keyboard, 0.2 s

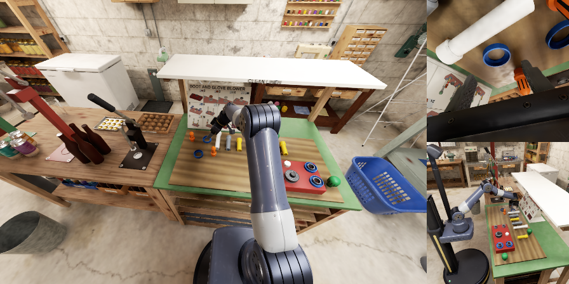R -14 618 648, -46 87 18, -37 -1 -93, 76. Base. Camera 703, 0 73 68, 100 0 0

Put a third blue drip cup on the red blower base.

> a5 f6 w2
